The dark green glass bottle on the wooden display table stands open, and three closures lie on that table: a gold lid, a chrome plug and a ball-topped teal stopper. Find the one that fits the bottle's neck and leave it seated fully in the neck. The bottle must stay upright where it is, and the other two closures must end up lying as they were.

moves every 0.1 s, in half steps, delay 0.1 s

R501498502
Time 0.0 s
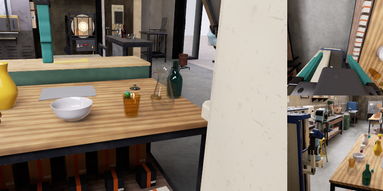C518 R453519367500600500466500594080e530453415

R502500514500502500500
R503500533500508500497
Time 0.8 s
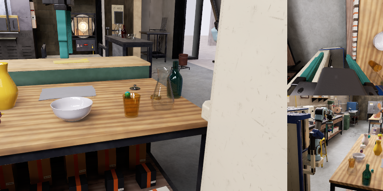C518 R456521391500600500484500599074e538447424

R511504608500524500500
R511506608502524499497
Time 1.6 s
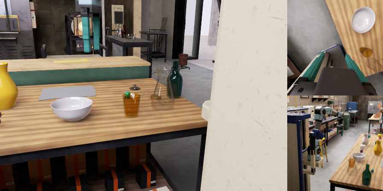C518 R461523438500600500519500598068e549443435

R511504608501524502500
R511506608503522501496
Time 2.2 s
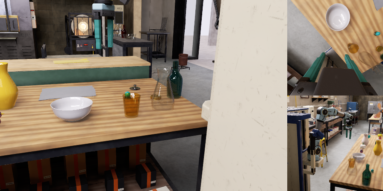C518 R464525470500600499542500591064e548444441

R511504608502524499500
R511504608500522500500
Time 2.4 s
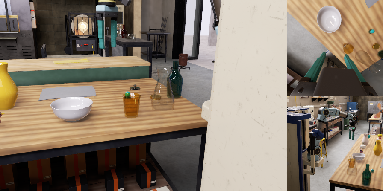C518 R466526484500600500552500585061e546444444

R511504608501522502500
R512506606503524501497
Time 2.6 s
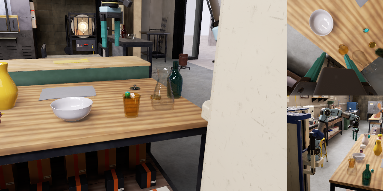C518 R467527496500600499559500581061e542446447

R512506606502524499500
R510506606500524500500
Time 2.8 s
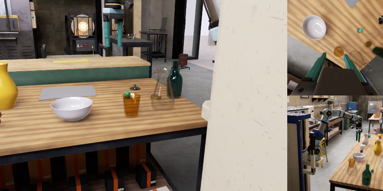C518 R469527507500600500566500575058e539447451

R511508608500522500500
R513510608501522502500
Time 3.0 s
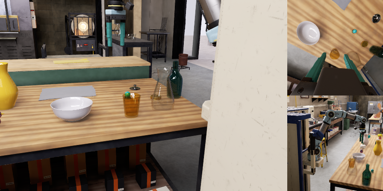C518 R470528519500600500572500569058e535450456

R509518605503524501500
R510528602502524499497
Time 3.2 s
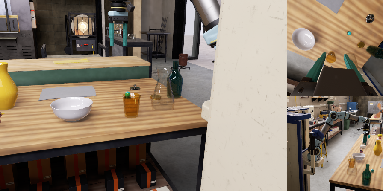C518 R471529528500600500576500565058e531453462

R511544598500524500500
R510556591501524502500
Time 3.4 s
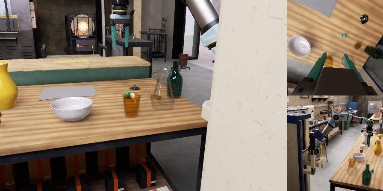C518 R472533542501600500583500556055e527458469

R507568579503518501500
R506580567500510500500
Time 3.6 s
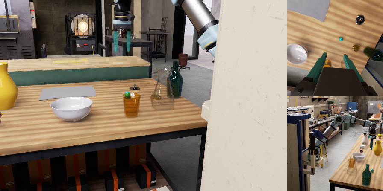C518 R473540551500600500588500548055e524463476

R506590552500506500500
R505598537e474540531
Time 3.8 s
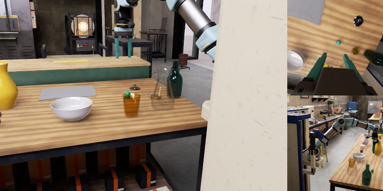C518 R474549558500600499589500546055e521468481

R501594523
R502586514
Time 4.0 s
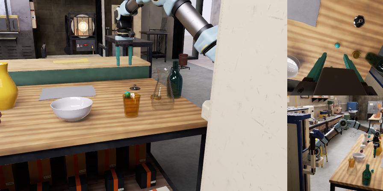C518 R474557561501600499589500545055e518473485

R503570507
R501554502
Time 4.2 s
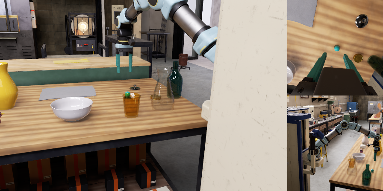C518 R475569563501600500589500545055e516476488

R500532500
R501512497
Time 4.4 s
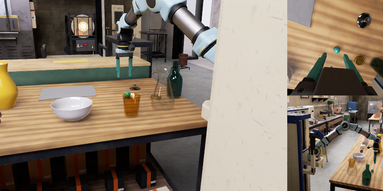C518 R474573563500600500589500545055e515478489

hold
hold
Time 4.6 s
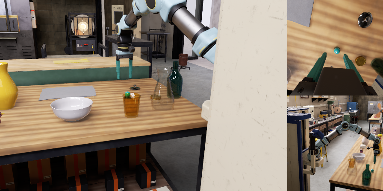C518 R475575563500600500589500545055e515479489

R500498500
hold
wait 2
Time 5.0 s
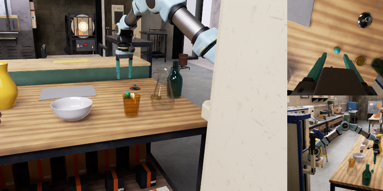C518 R474575563500600500589500545055e515479489

hold
R502496499
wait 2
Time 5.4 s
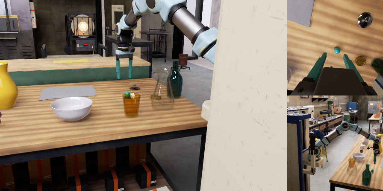C518 R474575563500600500589500545055e515479489

R504502498
R511520495
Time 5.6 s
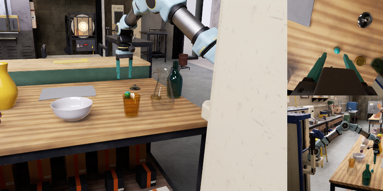C518 R475575563500600500589500545055e515479489

R518542492
R520564491
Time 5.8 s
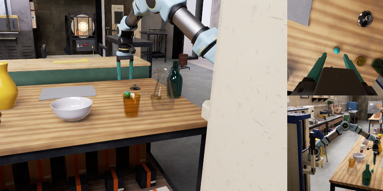C518 R475577562500600500589500545055e515479489

R517576493
R511572495
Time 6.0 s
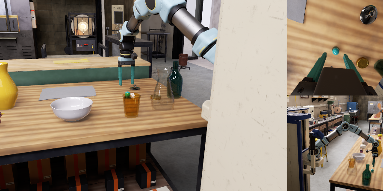C518 R477584561500600500589500545055e515480490

R506560498
R501546497
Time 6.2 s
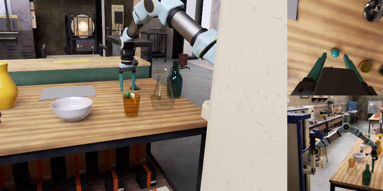C518 R479592561500600500589500545055e513482492

R501532497
R502516499
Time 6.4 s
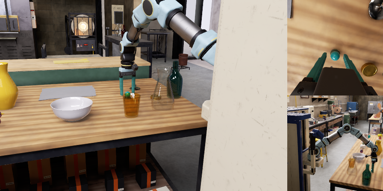C518 R479598561500600500589500545055e512485493

hold
hold
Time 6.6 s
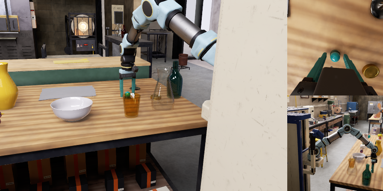C518 R479600561500600500589500545055e512486494

hold
R502498499501500502460
R502498499501500502460
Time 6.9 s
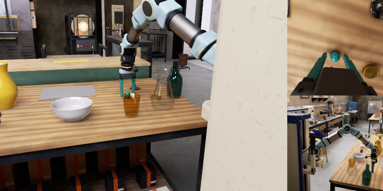C518 R479600561500600500589500545055e512486494

R502498499500500500460
hold
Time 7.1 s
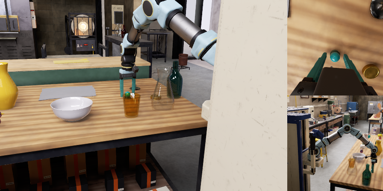C518 R479600561500600500589500545055e512486494

hold
R500498500500500500460
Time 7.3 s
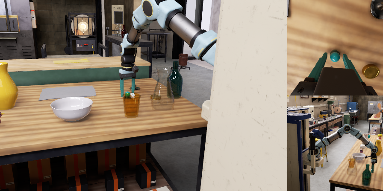C518 R479600561500600500589500545046e512486494

R500498500500500500460
R502498499500500500467
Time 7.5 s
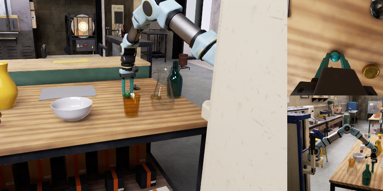C518 R479600561500600500589500545031e512486494

hold
hold
R500488500
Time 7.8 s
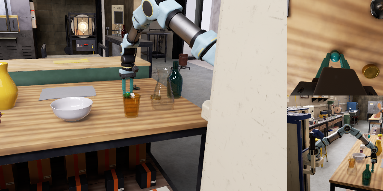C518 R479600561500600500589500545030e512486494

R500470500
R502448499
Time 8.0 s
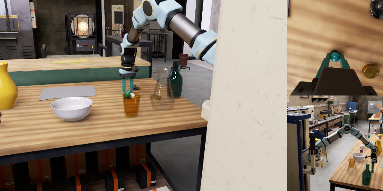C518 R479599561500600500589500545030e512485493

R504428498
R506408500
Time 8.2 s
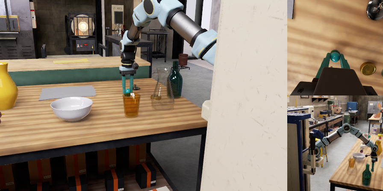C518 R479594561500600500589500545030e514483492

R513396501
R521392504
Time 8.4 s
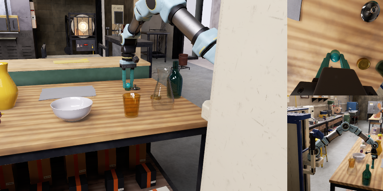C518 R480585561500600500589500545030e516478490

R528394505
R537398506
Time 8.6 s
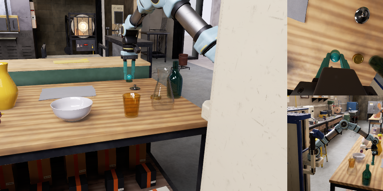C518 R481576561500600500589500545030e519473487

R547400509
R559408512
